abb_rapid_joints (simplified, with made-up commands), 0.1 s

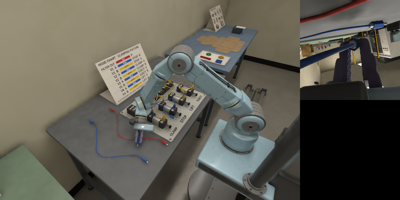R joints -19 49 1 105 47 68 12, 472 307 43, -35 71 -62, -90 -44 1, 13. Torso joints 510. Base. Camera 111 682 747, 46 -61 -64, -81 -59 -1
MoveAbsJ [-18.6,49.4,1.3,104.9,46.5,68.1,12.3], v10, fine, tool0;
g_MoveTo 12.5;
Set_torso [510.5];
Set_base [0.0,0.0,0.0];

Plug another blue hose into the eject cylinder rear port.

MoveAbsJ [-18.8,42.8,0.4,105.2,41.7,71.6,16.8], v300, fine, tool0;
g_MoveTo 0.0;
Set_base [0.0,-0.2,0.0];
